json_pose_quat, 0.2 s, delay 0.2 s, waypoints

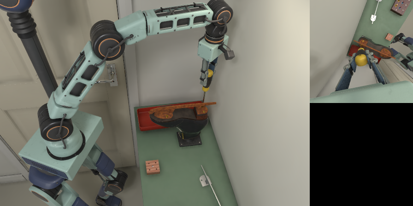R 485 367 1194, 3 1 -100, -40 -92 -2, 32. Base. Camera 542 -382 1891, -22 61 -76, 94 34 0
{"arm": {"position": [0.485, 0.367, 1.194], "rotation": [0.006, -0.979, 0.204, -0.013], "gripper": 0.032}, "base": [0.000, 0.000, 0.000]}

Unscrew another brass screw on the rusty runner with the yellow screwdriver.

{"arm": {"position": [0.486, 0.367, 1.192], "rotation": [0.000, -0.970, -0.243, -0.016], "gripper": 0.000}}
